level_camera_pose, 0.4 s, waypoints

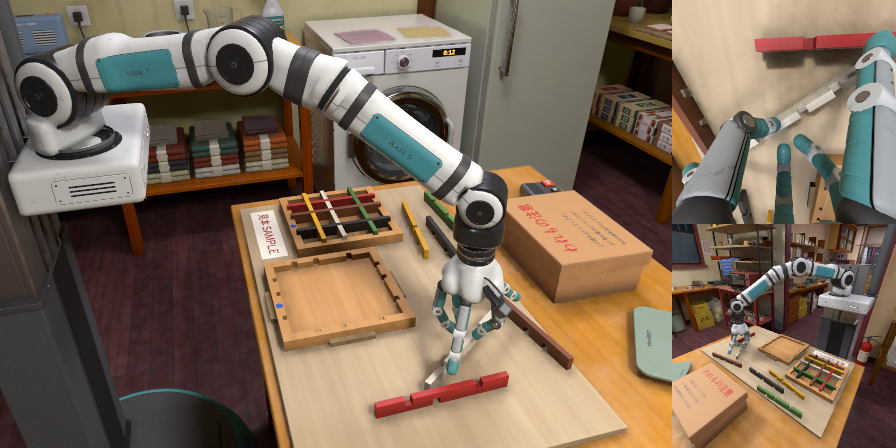R 216 651 735, 1 100 2, -76 0 65, 24, tips 0 -20 147, 112 -36 130, 12 16 146, -12 16 147, -112 -36 130. Base. Camera 710, -1 51 86, 100 1 0
R554663434501600502424500565024t500500500i500500500m500500500r500500500l500500500 B500500500

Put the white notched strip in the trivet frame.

R557663435502600502423500564025i501500499m500501501r500501500l499500499
